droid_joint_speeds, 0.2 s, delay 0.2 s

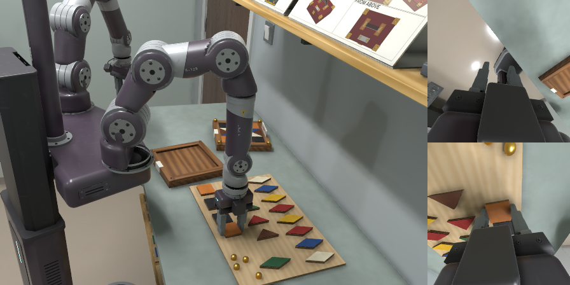R joints 37 26 40 111 -8 3 78, 282 -358 22, 0 -1 -100, -96 29 0, 49. L joints 35 12 23 115 1 29 -18, 325 369 160, 1 0 -100, 30 -95 0, 42. Torso joints 775. Base. Camera -314 -972 756, 56 67 -48, 79 -61 6

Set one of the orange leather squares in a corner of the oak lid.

[-0.18, -0.16, -0.20, 0.15, 0.21, 0.20, -0.39, 0.54, 0.00, 0.00, 0.00, 0.00, 0.00, 0.00, 0.00, 0.55, 0.000, 0.000, 0.000, 0.00]
